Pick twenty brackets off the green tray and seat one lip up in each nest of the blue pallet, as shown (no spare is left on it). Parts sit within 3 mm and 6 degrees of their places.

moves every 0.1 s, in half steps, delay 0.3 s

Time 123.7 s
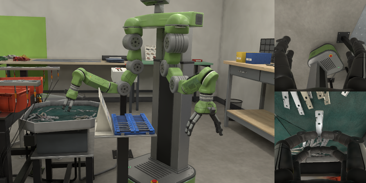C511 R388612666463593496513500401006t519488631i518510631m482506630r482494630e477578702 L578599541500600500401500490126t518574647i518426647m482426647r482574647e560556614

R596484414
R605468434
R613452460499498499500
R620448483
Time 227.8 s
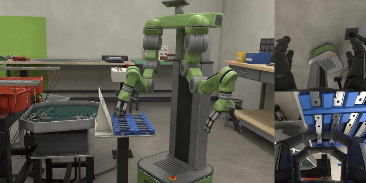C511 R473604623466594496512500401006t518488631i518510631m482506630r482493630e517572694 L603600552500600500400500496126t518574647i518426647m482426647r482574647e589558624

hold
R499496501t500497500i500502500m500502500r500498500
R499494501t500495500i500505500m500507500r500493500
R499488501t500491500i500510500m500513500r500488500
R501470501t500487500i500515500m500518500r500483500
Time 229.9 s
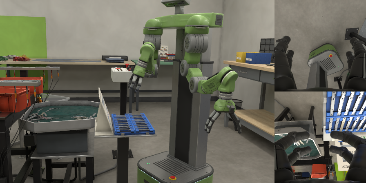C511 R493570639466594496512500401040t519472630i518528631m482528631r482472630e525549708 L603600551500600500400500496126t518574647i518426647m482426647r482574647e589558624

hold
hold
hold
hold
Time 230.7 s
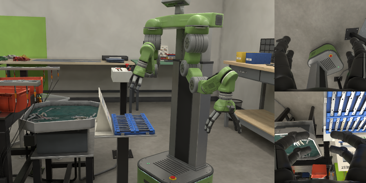C511 R493570639466594496512500401040t519472630i518528631m482528631r482472630e525548708 L603600552500600500400500496126t518574647i518426647m482426647r482574647e589558624

hold
hold
hold
hold
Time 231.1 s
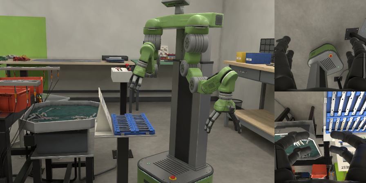C511 R493570639466594496512500401040t519472630i518528631m482528631r482472630e525548708 L603600552500600500400500496126t518574647i518426647m482426647r482574647e589558624

done
